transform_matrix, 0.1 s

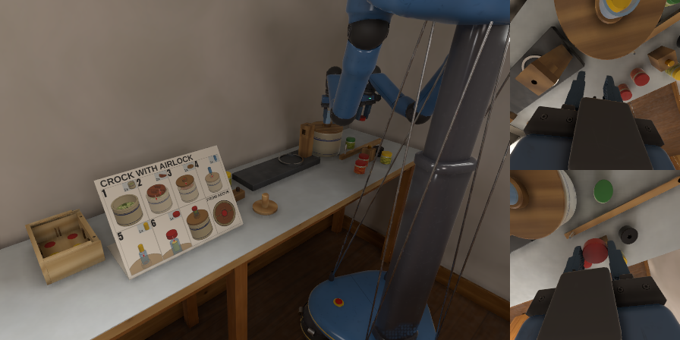R 561 -147 995, 11 1 -99, 17 -99 1, 43. L 551 41 993, 3 -2 -100, -37 -93 0, 34. Base. Camera -832 822 1487, 86 -25 -45, -27 -96 1
right matrix: 0.979 0.172 0.111 0.561 0.171 -0.985 0.014 -0.147 0.112 0.006 -0.994 0.995; gripper: 0.043
left matrix: 0.930 -0.366 0.035 0.551 -0.366 -0.931 -0.017 0.041 0.039 0.003 -0.999 0.993; gripper: 0.034
base: 0.000 0.000 0.000

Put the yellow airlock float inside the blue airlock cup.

right matrix: 0.977 0.172 0.128 0.577 0.169 -0.985 0.033 -0.106 0.132 -0.011 -0.991 1.012; gripper: 0.030
left matrix: 0.930 -0.366 0.041 0.515 -0.365 -0.931 -0.023 0.059 0.046 0.006 -0.999 0.972
